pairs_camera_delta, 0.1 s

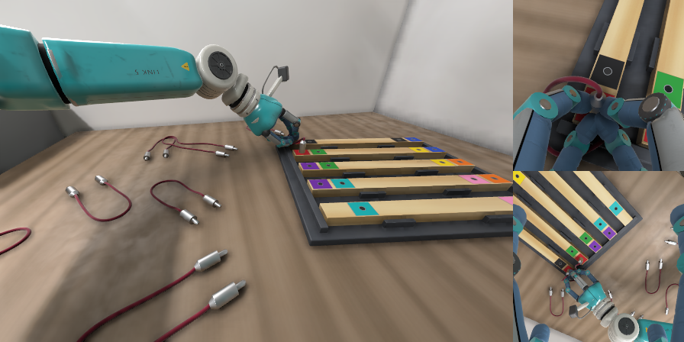R 177 -255 95, 0 85 52, -100 3 -5, 126, tips 0 -73 123, 72 0 123, 0 72 123, -72 0 123. L 82 -77 429, 74 42 53, 66 -27 -70, 2, tips 0 10 121, 14 0 122, 0 -5 118, -3 0 117. Base. Head -3 32. Camera 199, 0 -85 -52

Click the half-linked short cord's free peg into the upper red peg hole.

R: position x=+0 y=+0 z=+0 grip=-16 thumb thumb_x=+0 thumb_y=+12 thumb_z=+0 index index_x=-12 index_y=+0 index_z=+0 middle middle_x=+0 middle_y=-12 middle_z=+0 ring ring_x=+12 ring_y=+0 ring_z=+0 | L: position x=-1 y=+1 z=+0 rotation rx=-0.2 ry=-0.2 rz=+0.3 grip=-2 thumb thumb_x=+0 thumb_y=-14 thumb_z=-11 index index_x=-28 index_y=+0 index_z=-21 middle middle_x=+0 middle_y=+17 middle_z=-14 ring ring_x=+14 ring_y=+0 ring_z=-13 | base forward=+0 left=+0 turn_left=+0.0
